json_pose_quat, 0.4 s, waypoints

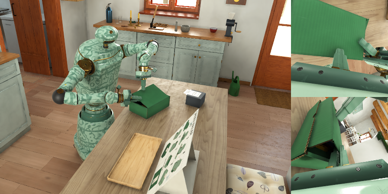R 546 -181 109, 65 74 -19, 33 -5 94, 6. L 525 -95 145, 15 -23 -96, -21 -96 20, 0. Base. Camera 1263 -1426 893, -42 78 -47, 87 49 4
{"right": {"position": [0.546, -0.181, 0.109], "rotation": [0.138, 0.371, 0.677, 0.620], "gripper": 0.006}, "left": {"position": [0.525, -0.095, 0.145], "rotation": [0.109, 0.985, -0.095, 0.089], "gripper": 0.000}, "base": [0.000, 0.000, 0.000]}

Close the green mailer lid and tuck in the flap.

{"right": {"position": [0.547, -0.181, 0.107], "rotation": [0.136, 0.372, 0.677, 0.620], "gripper": 0.022}, "left": {"rotation": [0.113, 0.985, -0.094, 0.089]}}
